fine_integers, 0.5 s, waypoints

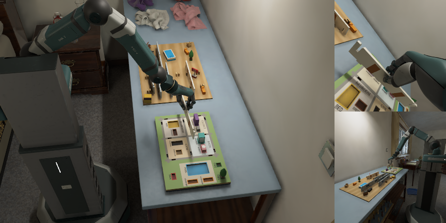R -25 -611 151, -17 -8 -98, 6 -100 7, 0, tips 16 39 124, 25 54 126, 7 54 125. Base. Camera -1049 -377 1214, 68 -10 -72, -14 -99 0
-2533,-61078,15061,30580,846,-2637,41,1604,3865,12437,2478,5388,12577,684,5423,12548,0,0,0

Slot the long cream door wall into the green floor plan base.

-5501,-61085,14197,30544,344,-2853,23,1806,5868,11636,2176,4321,12159,566,4465,12064,0,0,11
